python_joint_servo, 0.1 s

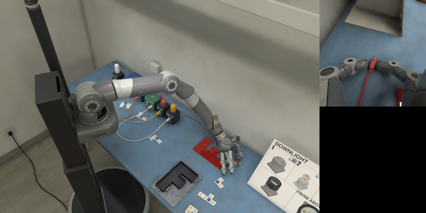R joints -1 87 -19 61 116 -33 41, 788 -290 11, 35 -68 -64, -83 -54 12, 17, tips 0 -23 158, 30 125 157, 0 18 160, -30 124 158. Torso joints 895. Base. Camera 76 -939 1324, 23 67 -71, 94 -33 -1
arm.servo_j([-0.025, 1.519, -0.324, 1.069, 2.021, -0.567, 0.712])
arm.gripper.move(0.017)
arm.move_thumb(0.000, -0.023, 0.158)
arm.move_index(0.030, 0.125, 0.157)
arm.move_middle(0.000, 0.018, 0.160)
arm.move_ring(-0.030, 0.124, 0.158)
torso.move(0.895)
base.move(0.000, 0.000, 0.000)

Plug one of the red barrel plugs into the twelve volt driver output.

arm.servo_j([-0.025, 1.524, -0.324, 1.064, 2.022, -0.568, 0.714])
arm.gripper.move(0.009)
arm.move_thumb(0.000, -0.018, 0.158)
arm.move_middle(0.000, 0.013, 0.160)
arm.move_ring(-0.030, 0.124, 0.156)
